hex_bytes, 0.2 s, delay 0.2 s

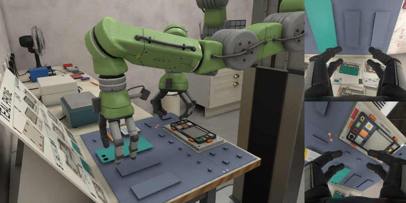R 58 295 700, -5 99 -12, 91 -1 -42, 55, tips 18 -36 135, 18 35 135, -18 35 135, -18 -35 135. L -92 280 482, 0 100 0, 49 0 -87, 65, tips 19 40 147, 18 -40 146, -18 -41 147, -18 41 147. Base. Camera 359, -1 32 95, 100 4 0

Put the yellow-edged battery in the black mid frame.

80D66F8257C385F53A9118008008008008008008008008008008008008008008008008008007C3800800800800800800800800800800800800800800800
